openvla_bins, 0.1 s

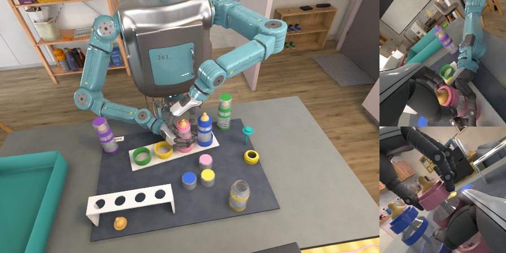R 21 39 882, 99 3 12, 7 72 -69, 4, tips 14 29 121, 18 54 121, 5 41 115. L -26 -5 837, 4 69 72, 93 -30 23, 43, tips 15 -17 125, 22 -75 125, 3 -74 125. Base. Camera 734, -5 -69 -72

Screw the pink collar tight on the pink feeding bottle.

128 128 128 128 128 128 0 128 128 128 128 128 128 128 128 128 128 128 128 130 152 153 75 128 128 128 128 128 128 128 128 128 128 128 128
